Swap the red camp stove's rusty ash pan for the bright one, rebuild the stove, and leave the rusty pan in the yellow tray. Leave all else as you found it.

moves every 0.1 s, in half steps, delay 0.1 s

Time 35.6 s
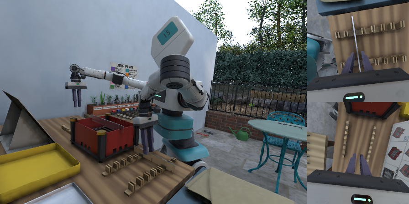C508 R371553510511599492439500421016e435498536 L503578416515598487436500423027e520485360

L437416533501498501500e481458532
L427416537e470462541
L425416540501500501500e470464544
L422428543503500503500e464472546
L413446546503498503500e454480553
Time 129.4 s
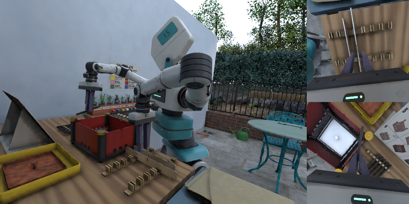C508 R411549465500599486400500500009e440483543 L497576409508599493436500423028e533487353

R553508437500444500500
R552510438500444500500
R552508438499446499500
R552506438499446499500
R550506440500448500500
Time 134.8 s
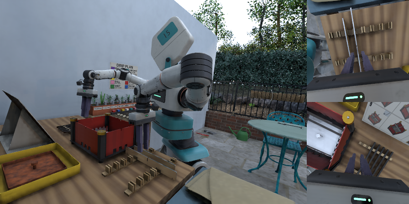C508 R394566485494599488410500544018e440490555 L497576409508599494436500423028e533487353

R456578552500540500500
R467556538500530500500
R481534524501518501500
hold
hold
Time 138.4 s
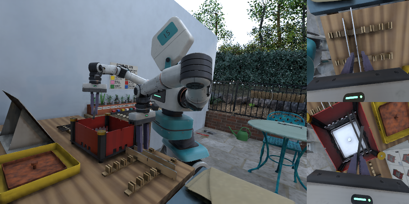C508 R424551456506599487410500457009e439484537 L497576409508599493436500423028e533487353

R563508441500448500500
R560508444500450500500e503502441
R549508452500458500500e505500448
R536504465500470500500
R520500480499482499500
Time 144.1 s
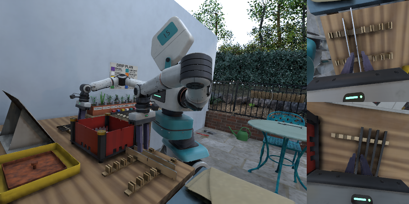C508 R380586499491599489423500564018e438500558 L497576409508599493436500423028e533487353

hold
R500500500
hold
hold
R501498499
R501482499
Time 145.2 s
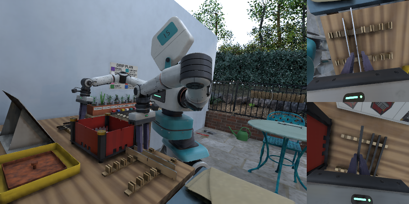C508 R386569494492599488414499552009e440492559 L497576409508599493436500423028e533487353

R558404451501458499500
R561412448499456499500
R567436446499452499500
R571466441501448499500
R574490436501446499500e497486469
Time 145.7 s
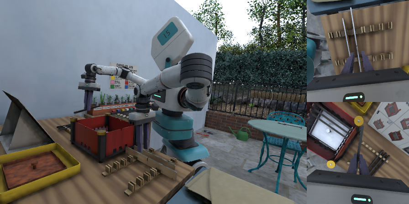C508 R404550479498599487400500510009e441485554 L497576409508599493436500423028e533487353

R578502434499444499500e495492466
R580506436499442499500e493498462
R580508436500442500500
R581508434500444500500
R580508436499444499500
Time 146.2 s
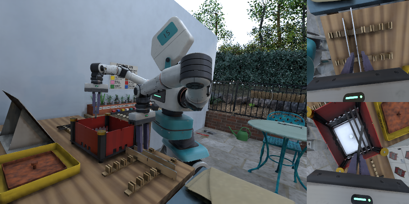C508 R426551461506599488410500456009e440484542 L497576409508599493436500423028e533487353

R578508437499444499500
R573508440500448500500
R557506453500458500500
R539504468499472499500e503498466
R520502486499486499500
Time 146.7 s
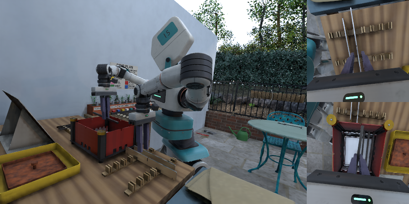C508 R443554447511599492437500422009e439485528 L497576409508599493436500423028e533487353

hold
hold
hold
R500522500
R497546500
R497570500
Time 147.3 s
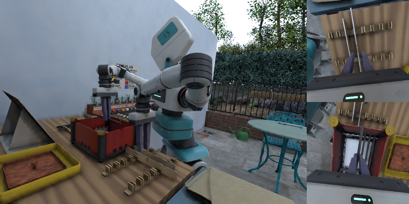C508 R444557446511599491438500421009e438487527 L497576409508599493436500423028e533487353

R500582500
R501574501
R500554500
R500536500
R500526500
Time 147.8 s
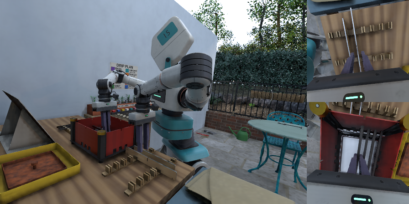C508 R444575446511599491438500421010e436495526 L497576409508599493436500423028e533487353

R501514501
hold
hold
R500502503501500501514
R500502503501500501506
hold
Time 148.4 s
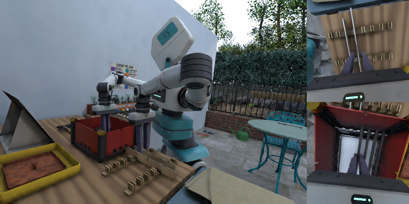C508 R444578446511599491438500421009e436496526 L497576409508599494436500423028e533487353

hold
R499496499
R500474497
R497450500500502500503e507470504
R487432510500508500500
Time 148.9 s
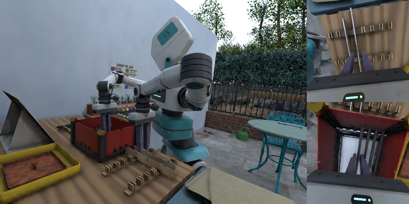C508 R443573446511599491438500422015e436493526 L497576409508599493436500423028e533487353

R476422521500516500500
R454422536500530500500
R436428552500542500500
R424436560501550499500
R420446564501554499500
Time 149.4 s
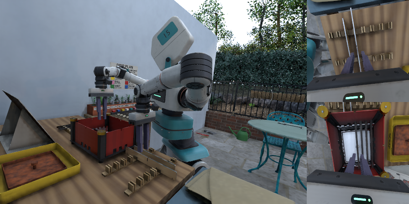C508 R430553458508599488417500445018e439485539 L497576409508599494436500423028e533487353

R417468567500556500500e512486555
R416488568500556500500e511494551
R419498566501552501500e507502541
R427504560501546501500e505504531
R437516550501540501500
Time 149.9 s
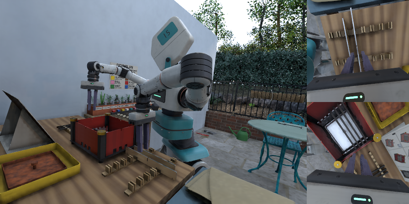C508 R408548476501599486400500492018e441484552 L497576409508599494436500423028e533487353

R443528545500538500500
R436548552500542500500
R427564560501546501500
R424570563501550501500
R424570563501550501500
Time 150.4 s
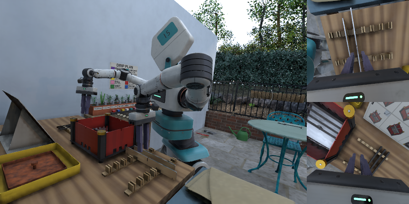C508 R390562491496599487406501534018e440491557 L497576409508599493436500423028e533487353

R427570563500548503500
R433568557499544501500
R451558542500532500500e493524496
R473544521501518501500e494512491
R489522506
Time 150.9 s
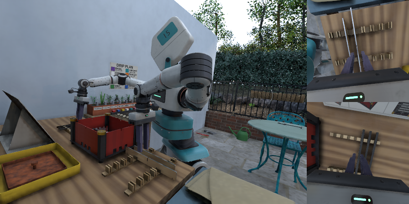C508 R375579504492599489423501564018e438498557 L497576409508599493436500423028e533487353

hold
R500500500
hold
R500504500
R500518500
R501536499
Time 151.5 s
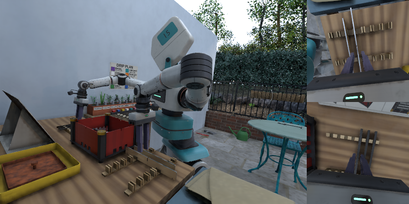C508 R374580504491599490423500564018e438499557 L497576409508599493436500423028e533487353

R501540499
R500534500500502500481
R500518500
R500506500
hold
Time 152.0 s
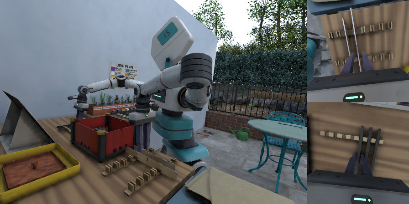C508 R374588504491599490424499565010e437502556 L497576409508599493436500423028e533487353

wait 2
R503498500
R504482499
R507460496500498500500
R523432480499486499500
R540416469500474500500
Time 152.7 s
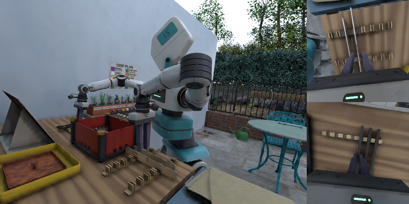C508 R375583503491599489422500563009e438499558 L497576409508599493436500423028e533487353

R557410458500464500500
R567410451500458500500
R571408450499456499500e513456499
R573412448500456497500e511456489
R574434447501454499500
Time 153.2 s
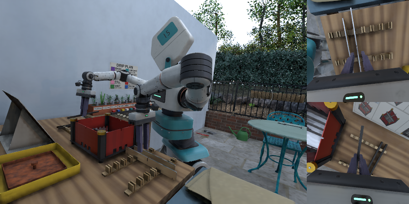C508 R392558491495599486405499531009e442488559 L497576409508599493436500423028e533487353

R576458446501452499500
R581480443499450499500
R587496437499446499500
R593506434501444499500
R593506434501444499500e493492459
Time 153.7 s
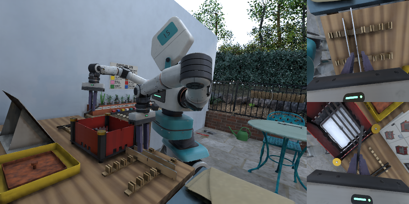C508 R414551475502599487402500482009e441485552 L497576409508599493436500423028e533487353

R591506436499442499500e493492453
R591504436499442499500e493494448
R590506437499444499500e495498441
R584506440500448500500
R567504454500460500500
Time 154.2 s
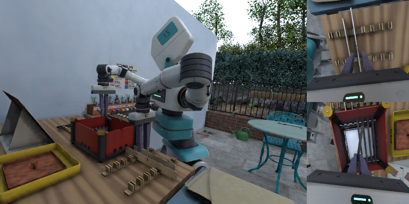C508 R439553457509599490425500434009e440483537 L497576409508599493436500423028e533487354

R546502469499472499500
R523500486499486499500
hold
hold
hold
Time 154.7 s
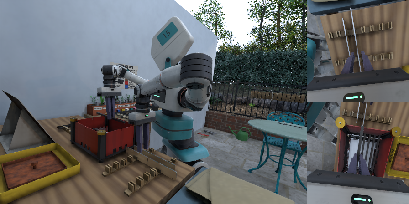C508 R448554451511599491438500421009e439484532 L497576409508599493436500423028e533487354

R500522500
R499546501
R497570500
R499582499
R500574500e490528493
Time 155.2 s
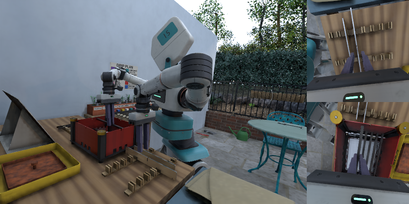C508 R448568451511599492438500422009e437490531 L497576409508599493436500423028e533487353

R500554500e494518494
R500536500e496514496
R501526501e497512497
R501514501e499506499
hold
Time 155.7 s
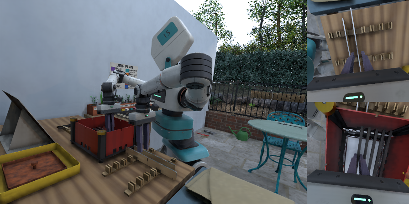C508 R448578451511599491438500421010e436494530 L497576409508599494436500423028e533487353

hold
hold
R500502500500500500514
R500502500500500500506
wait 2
R500486500
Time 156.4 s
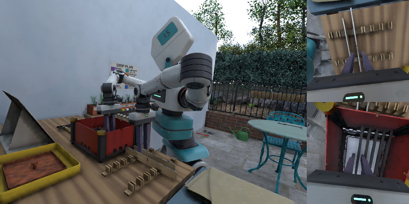C508 R448578451511599491438500421023e436494530 L497576409508599493436500423028e533487353

R500462500
R493438504500504500504
R479426513501512501500
R460424528500524500500
R437426545500536500500
